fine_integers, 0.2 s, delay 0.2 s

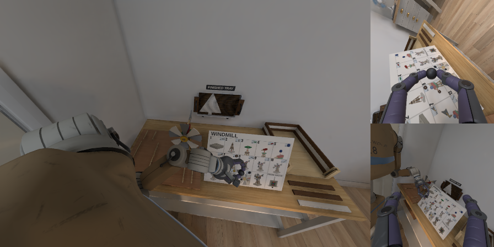R 383 -260 456, 5 100 -7, 96 -3 30, 126, tips 0 -74 146, 0 74 147. L 410 97 232, 67 -42 -61, -69 -6 -72, 17, tips 0 16 146, 0 -18 146. Base. Head 48 41. Camera 72 61 723, 50 56 -66, 74 -67 0
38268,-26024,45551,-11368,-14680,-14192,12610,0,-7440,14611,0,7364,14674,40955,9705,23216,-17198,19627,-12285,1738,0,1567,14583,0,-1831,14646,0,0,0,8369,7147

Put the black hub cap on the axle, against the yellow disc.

38228,-26034,45558,-11382,-14686,-14183,12610,0,-7436,14613,0,7360,14675,40924,9687,23228,-17195,19628,-12282,286,0,504,14188,0,-242,14098,211,-1042,1745,8362,7146
